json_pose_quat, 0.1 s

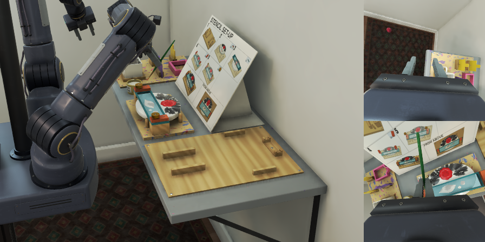R 440 200 173, 52 7 -85, -25 -94 -23, 5. L 248 600 164, 23 49 -84, 96 0 27, 45. Base. Camera 42 -1453 838, 25 85 -47, 96 -29 -1
{"right": {"position": [0.440, 0.200, 0.173], "rotation": [0.080, -0.949, 0.154, -0.262], "gripper": 0.005}, "left": {"position": [0.248, 0.600, 0.164], "rotation": [0.086, -0.652, -0.703, -0.270], "gripper": 0.045}, "base": [0.000, 0.000, 0.000]}

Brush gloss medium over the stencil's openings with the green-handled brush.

{"right": {"position": [0.430, 0.258, 0.177], "rotation": [0.065, -0.948, 0.106, -0.292], "gripper": 0.000}}
